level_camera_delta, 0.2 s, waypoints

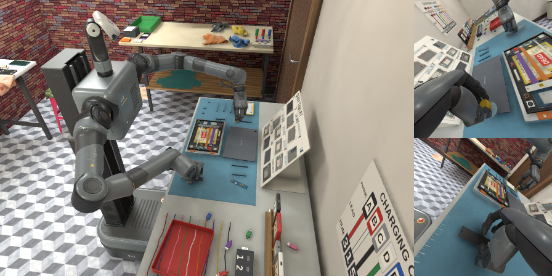R -76 944 812, 0 100 2, 33 -2 94, 8, tips 17 28 108, 25 63 109, 6 44 64, -13 42 56. L 152 870 1180, -3 100 -3, -18 2 98, 14, tips 16 -29 124, 25 -60 125, 6 -59 125, -14 -43 56. Base. Camera 950, -1 65 76, 100 1 0

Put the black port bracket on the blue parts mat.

R500506500500500500492t501505498i499495498m500500500r500500500 L500500500500500500486t505466486i498523490m500515493r500500500 B500500500
